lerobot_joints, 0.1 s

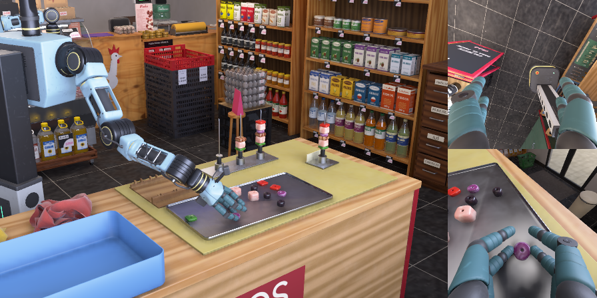R joints -10 33 102 54 47 -59 27, 83 -834 39, 49 -59 -64, -77 -64 0, 19, tips 19 -18 130, 19 17 130, -19 20 130, -19 -22 131. L joints 123 75 -111 111 102 -98 126, 419 342 302, 0 0 -100, 0 -100 0, 112, tips 19 66 131, 19 -66 131, -19 -66 131, -19 66 131. Torso joints 822. Base. Camera -1123 -1576 751, 79 52 -34, 55 -84 0
{"right_j1.pos": -10.2, "right_j2.pos": 32.8, "right_j3.pos": 101.5, "right_j4.pos": 53.9, "right_j5.pos": 47.0, "right_j6.pos": -58.9, "right_j7.pos": 27.1, "right_grip.pos": 17, "right_thumb_x.pos": 18.6, "right_thumb_y.pos": -18.3, "right_thumb_z.pos": 130.3, "right_index_x.pos": 18.6, "right_index_y.pos": 17.1, "right_index_z.pos": 130.2, "right_middle_x.pos": -18.6, "right_middle_y.pos": 20.1, "right_middle_z.pos": 130.4, "right_ring_x.pos": -18.6, "right_ring_y.pos": -22.1, "right_ring_z.pos": 130.7, "left_j1.pos": 123.3, "left_j2.pos": 74.7, "left_j3.pos": -110.6, "left_j4.pos": 110.9, "left_j5.pos": 102.2, "left_j6.pos": -97.9, "left_j7.pos": 125.5, "left_grip.pos": 100, "left_thumb_x.pos": 18.6, "left_thumb_y.pos": 66.1, "left_thumb_z.pos": 131.0, "left_index_x.pos": 18.6, "left_index_y.pos": -66.1, "left_index_z.pos": 131.0, "left_middle_x.pos": -18.6, "left_middle_y.pos": -66.1, "left_middle_z.pos": 131.0, "left_ring_x.pos": -18.6, "left_ring_y.pos": 66.1, "left_ring_z.pos": 131.0, "t1.pos": 821.9, "forward.pos": 0.0, "left.pos": 0.0, "turn_left.pos": 0.0}

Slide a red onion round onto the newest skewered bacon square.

{"right_j1.pos": -10.3, "right_j2.pos": 32.2, "right_j3.pos": 101.1, "right_j4.pos": 57.5, "right_j5.pos": 46.0, "right_j6.pos": -60.8, "right_j7.pos": 29.7, "right_grip.pos": 12, "right_thumb_x.pos": 18.6, "right_thumb_y.pos": -17.3, "right_thumb_z.pos": 130.0, "right_index_x.pos": 18.6, "right_index_y.pos": 16.2, "right_index_z.pos": 129.9, "right_middle_x.pos": -18.6, "right_middle_y.pos": 16.8, "right_middle_z.pos": 130.1, "right_ring_x.pos": -18.6, "right_ring_y.pos": -16.8, "right_ring_z.pos": 130.2, "left_j1.pos": 123.4, "left_j2.pos": 74.7, "left_j3.pos": -110.6, "left_j4.pos": 110.8, "left_j5.pos": 102.2, "left_j6.pos": -97.9, "left_j7.pos": 125.5, "left_grip.pos": 100, "left_thumb_x.pos": 18.6, "left_thumb_y.pos": 66.1, "left_thumb_z.pos": 131.0, "left_index_x.pos": 18.6, "left_index_y.pos": -66.1, "left_index_z.pos": 131.0, "left_middle_x.pos": -18.6, "left_middle_y.pos": -66.1, "left_middle_z.pos": 131.0, "left_ring_x.pos": -18.6, "left_ring_y.pos": 66.1, "left_ring_z.pos": 131.0, "t1.pos": 821.8, "forward.pos": 0.0, "left.pos": 0.0, "turn_left.pos": 0.0}
